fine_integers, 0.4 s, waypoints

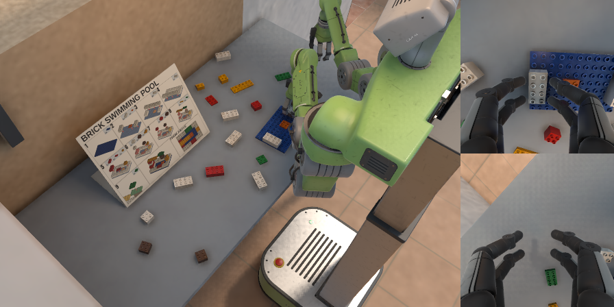R 473 -503 70, 0 0 -100, -77 63 0, 45, tips 18 -31 147, 18 30 147, -18 31 147, -18 -31 147. L 386 -210 38, 0 0 -100, -12 99 0, 38, tips 18 27 147, 18 -26 146, -18 -27 146, -18 27 146. Base. Camera -88 746 1249, 36 -44 -82, -77 -64 0
47277,-50295,6975,13420,-28368,-30,4495,1839,-3051,14661,1842,3045,14671,-1842,3070,14691,-1842,-3074,14687,38637,-21018,3754,-1839,31343,22,3758,1803,2709,14680,1842,-2649,14622,-1842,-2703,14623,-1842,2654,14627,0,0,0

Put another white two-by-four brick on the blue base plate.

47289,-50258,6964,13420,-28368,-17,4480,1839,-3049,14620,1842,3051,14666,-1842,3077,14686,-1842,-3078,14681,42170,-18233,7382,133,31392,21,6058,1803,4082,14680,1842,-4068,14673,-1842,-4148,14637,-1842,4100,14629,-5,4,-4
